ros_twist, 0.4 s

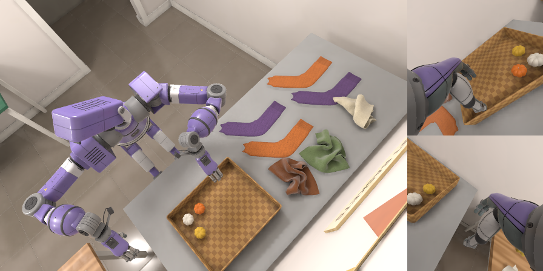R 490 -342 212, 0 0 -100, 100 0 0, 75, tips 16 2 124, 22 91 125, 4 92 125, -12 92 122. L 510 123 181, 0 0 -100, -100 9 0, 75, tips 15 -2 124, 21 -92 126, 4 -92 125, -12 -92 122. Base. Camera 887 25 1311, -42 17 -89, 68 71 -19

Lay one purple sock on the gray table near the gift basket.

right_twist: {linear: {x: 0.000, y: 0.000, z: 0.000}, angular: {x: 0.00, y: 0.00, z: 0.00}}
right_gripper: {position: 0.075}
right_thumb: {thumb_x: 0.000, thumb_y: 0.000, thumb_z: 0.000}
right_index: {index_x: 0.000, index_y: 0.000, index_z: 0.000}
right_middle: {middle_x: 0.000, middle_y: 0.000, middle_z: 0.000}
right_ring: {ring_x: 0.000, ring_y: 0.000, ring_z: 0.000}
left_twist: {linear: {x: -0.010, y: 0.036, z: 0.013}, angular: {x: 0.00, y: 0.00, z: 0.04}}
left_gripper: {position: 0.075}
left_thumb: {thumb_x: 0.000, thumb_y: 0.000, thumb_z: 0.000}
left_index: {index_x: 0.000, index_y: 0.000, index_z: 0.000}
left_middle: {middle_x: 0.000, middle_y: 0.000, middle_z: 0.000}
left_ring: {ring_x: 0.000, ring_y: 0.000, ring_z: 0.000}
cmd_vel: {linear: {x: 0.000, y: 0.000}, angular: {z: 0.000}}
